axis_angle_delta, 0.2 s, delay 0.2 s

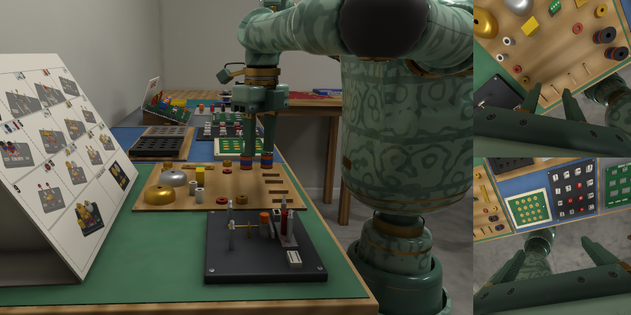R 332 -245 302, 0 0 -100, 0 -100 0, 110. L 401 188 89, 0 0 -100, -77 -64 0, 42. Base. Camera 488 893 266, -6 -96 -27, -100 6 1

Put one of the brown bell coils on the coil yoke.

right position: 0.0 0.0 0.0; rotation: 0.97 -0.24 0.07 0.1
left position: 0.8 -9.3 -0.2; rotation: -0.92 -0.38 0.00 0.4
base: 0.0 0.0 0.0
